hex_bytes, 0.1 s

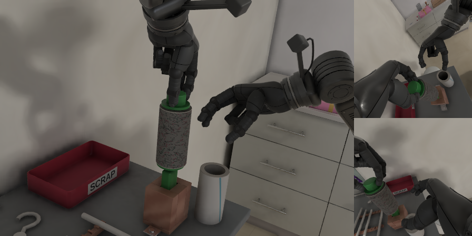R 107 300 701, -64 67 -37, -50 0 87, 69, tips 15 5 125, 24 89 126, 6 89 125, -10 40 66, -22 39 60. L 26 228 654, 1 100 0, -25 0 -97, 26, tips 12 -25 124, 24 -64 125, 6 -68 126, -10 -43 56, -22 -42 51. Base. Camera 1188, 4 38 92, 100 -10 0

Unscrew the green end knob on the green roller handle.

7FC8027FC8008008004848008008008008008008008008008008008008008008008077F87FD7FE8037DAE37800800800800800800800800800800800800800800800800800800
